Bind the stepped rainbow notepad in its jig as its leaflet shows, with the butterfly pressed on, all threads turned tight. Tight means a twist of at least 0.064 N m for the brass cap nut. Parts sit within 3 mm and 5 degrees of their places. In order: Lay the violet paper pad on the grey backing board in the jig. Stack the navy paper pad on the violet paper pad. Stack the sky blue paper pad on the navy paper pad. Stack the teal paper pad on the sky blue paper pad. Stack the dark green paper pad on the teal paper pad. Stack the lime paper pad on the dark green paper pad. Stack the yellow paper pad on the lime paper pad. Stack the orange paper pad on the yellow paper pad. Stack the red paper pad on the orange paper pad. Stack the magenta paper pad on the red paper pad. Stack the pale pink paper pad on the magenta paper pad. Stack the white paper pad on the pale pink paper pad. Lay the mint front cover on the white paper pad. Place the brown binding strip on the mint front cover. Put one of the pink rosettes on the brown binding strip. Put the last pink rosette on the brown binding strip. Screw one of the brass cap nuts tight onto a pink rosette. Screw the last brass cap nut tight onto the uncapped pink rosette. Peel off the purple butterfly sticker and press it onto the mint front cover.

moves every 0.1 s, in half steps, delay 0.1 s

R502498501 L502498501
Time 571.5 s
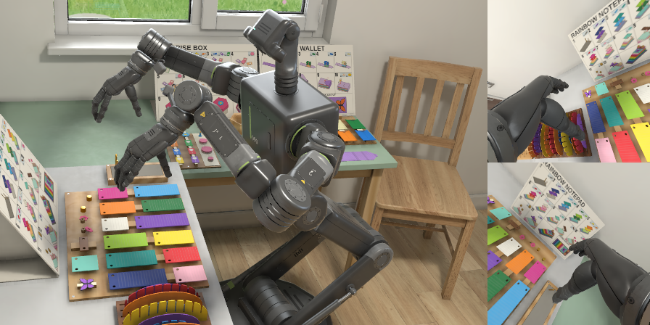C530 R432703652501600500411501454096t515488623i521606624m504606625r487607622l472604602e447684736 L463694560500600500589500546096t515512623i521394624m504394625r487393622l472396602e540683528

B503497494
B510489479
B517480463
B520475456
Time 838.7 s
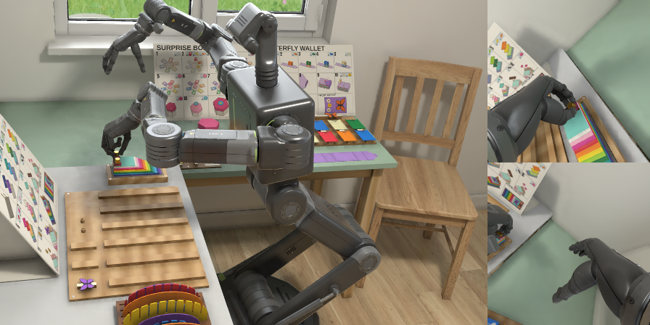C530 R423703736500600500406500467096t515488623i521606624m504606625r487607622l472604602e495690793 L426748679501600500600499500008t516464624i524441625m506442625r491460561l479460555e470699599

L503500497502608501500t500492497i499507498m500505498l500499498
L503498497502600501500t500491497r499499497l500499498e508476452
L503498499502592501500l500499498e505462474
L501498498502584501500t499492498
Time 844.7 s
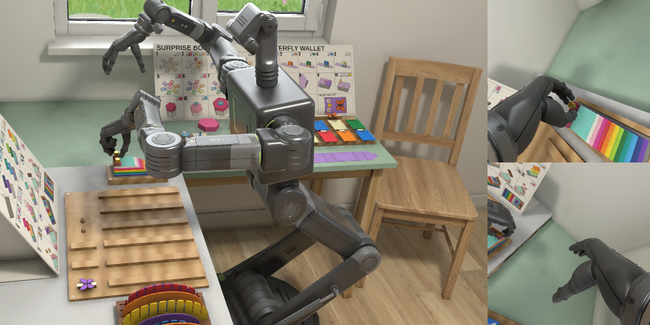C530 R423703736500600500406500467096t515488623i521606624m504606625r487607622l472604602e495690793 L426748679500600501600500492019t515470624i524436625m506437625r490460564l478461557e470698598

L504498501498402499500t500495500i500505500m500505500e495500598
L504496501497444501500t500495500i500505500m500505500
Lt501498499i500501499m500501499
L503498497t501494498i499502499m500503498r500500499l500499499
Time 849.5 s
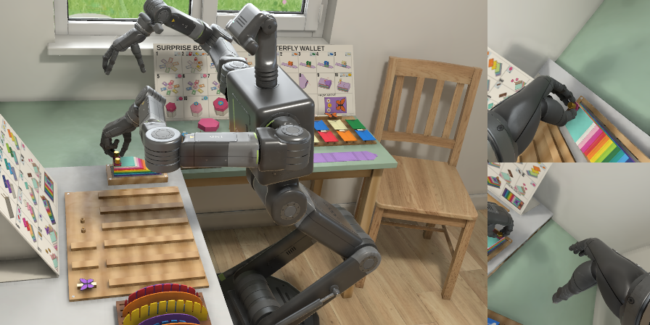C530 R423703735500600500406500467096t515488623i521606624m504606625r487607622l472604602e495690793 L426749679501600500596499474012t515467624i524440626m507441626r490459566l479461560e471698593

L503498499502598501500t501489497i499506498e508480458
L503498499503590499500r500500497e503472480
L502494501503582499500i499507498m499505498r500500497l501500497
L504496501502578501500
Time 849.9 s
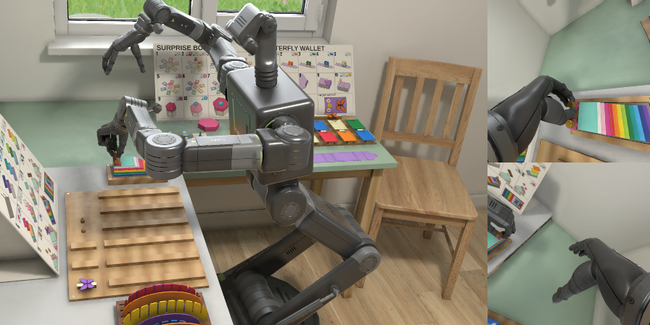C530 R423703736500600500406500467096t515488623i521606624m504606625r487607622l472604602e495691793 L426749678500600499558499418008t515463624i524439626m507443625r490460563l479461557e472695587

L504496501502580501500r500500497
L503498499502584501500r500500497l500500498
L503498499500588500500
L503498499500590500500t501491497i499507498r500499497l500499498e491506588
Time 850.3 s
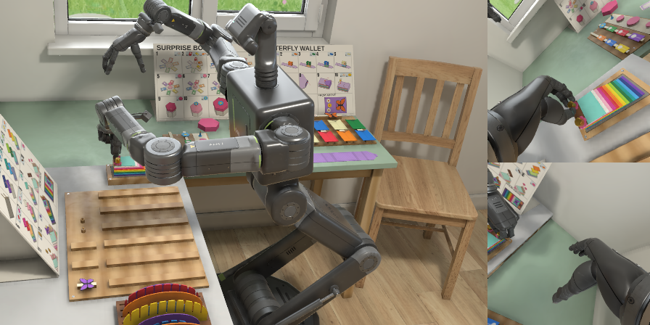C530 R423703736500600500406500467096t515488623i521606624m504606625r487607622l472604602e495691793 L426749678500600500495500400007t515464624i524440625m506444625r490460559l479461553e471703595

L503498499500592500500e490480609
L503498499500570500500t501495498i499504499m500502499r500500499
L504496499t501500500i500499500m500499500r500501501l500501501
L503496497499486502500t501500500i500498500
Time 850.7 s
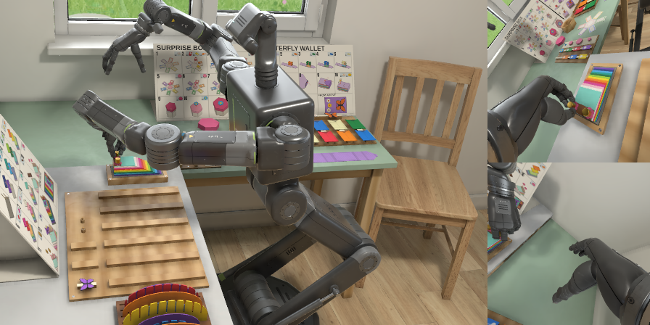C530 R423703736501600500406500467096t515488623i521606624m504606625r487607622l472604602e495690793 L425749679501600501451501413008t514465624i523440625m505444625r491459557l479460552e470701611

L504496495499442502500t501500500i500497500m500498500r500500501e501496424
L504498495499416502500t500501500i500497500m500498500
L503496497499410502500t500502500i500497500m500497500e508466412
L503496499500412500500m500497499
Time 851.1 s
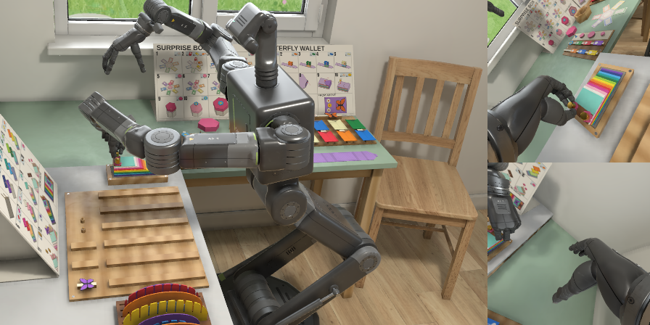C530 R423703735500600500406500467096t515488623i521606624m504606625r487607622l472604602e495690793 L426749678500600500498500400014t515467624i524437625m505440625r491460559l479461553e471698594

L503496499502416501500
L503498497502422501500t500502500m500498500r500500501l500500501e507448473
L505498498502426501500m500498501r500500503l500500502e505472487
L504498499500426500500r500500504l500499504e501506498
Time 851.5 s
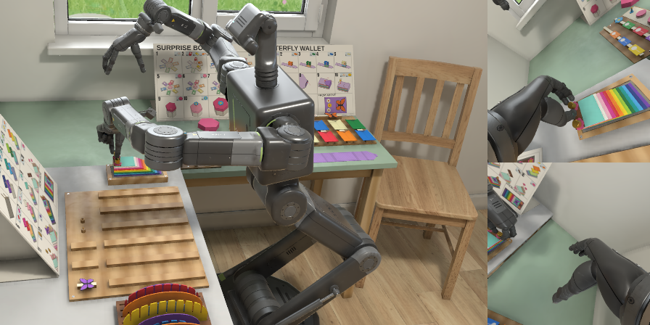C530 R423703736500600500406500467096t515488623i521606624m504606625r487607622l472604602e495690793 L426749678501600500553500415018t514469624i524436625m506437625r491460560l479461554e472688587

L504498501500420500500t501501500m501499500r499500504l500500503e496536511
L501496503499414502500r499499503l500500504e493556525
L502496501499404502500r500500502e492548548
L502496501500394500500t500499500i500501500r500500503
